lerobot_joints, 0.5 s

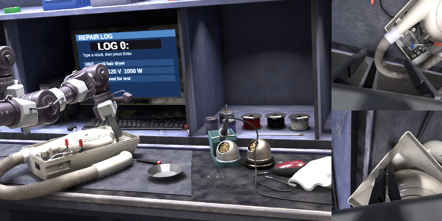R joints 74 7 -11 28 7 -94 57, 748 -325 981, 12 -22 -97, -92 -39 -2, 8. L joints 134 -14 -134 83 -37 48 -167, 508 -79 1078, 0 0 -100, 0 -100 0, 104. Torso joints 735. Camera -829 -1184 1507, 89 38 -24, 37 -92 -10
{"right_j1.pos": 74.5, "right_j2.pos": 7.5, "right_j3.pos": -11.4, "right_j4.pos": 28.0, "right_j5.pos": 7.1, "right_j6.pos": -94.1, "right_j7.pos": 56.7, "right_grip.pos": 8, "left_j1.pos": 133.7, "left_j2.pos": -14.3, "left_j3.pos": -134.0, "left_j4.pos": 82.7, "left_j5.pos": -37.2, "left_j6.pos": 47.9, "left_j7.pos": -166.7, "left_grip.pos": 100, "t1.pos": 735.3}

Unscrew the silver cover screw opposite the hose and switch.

{"right_j1.pos": 74.7, "right_j2.pos": 7.6, "right_j3.pos": -11.0, "right_j4.pos": 27.4, "right_j5.pos": 6.3, "right_j6.pos": -93.8, "right_j7.pos": 55.9, "right_grip.pos": 0, "left_j1.pos": 133.7, "left_j2.pos": -14.3, "left_j3.pos": -134.0, "left_j4.pos": 82.7, "left_j5.pos": -37.2, "left_j6.pos": 47.9, "left_j7.pos": -166.7, "left_grip.pos": 100, "t1.pos": 735.4}
